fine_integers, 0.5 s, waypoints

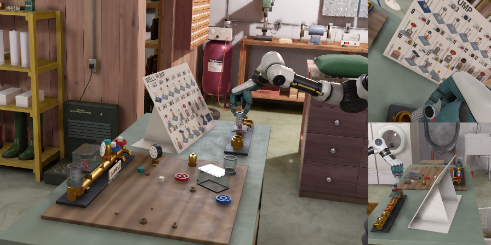R 467 -512 1035, 0 0 -100, 79 -61 0, 8, tips 15 31 124, 15 63 125, 7 45 63, -11 42 56, -22 42 51. Base. Camera 851 1141 1482, -10 -95 -28, -99 9 4
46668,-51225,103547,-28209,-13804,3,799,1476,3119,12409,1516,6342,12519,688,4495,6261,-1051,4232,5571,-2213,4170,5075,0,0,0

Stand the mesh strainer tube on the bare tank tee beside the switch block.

46871,-51237,102130,-28209,-13798,2,0,1615,4519,12013,1730,5062,12084,684,4449,6286,-1073,4254,5557,-2169,4171,5060,-83,7,-1
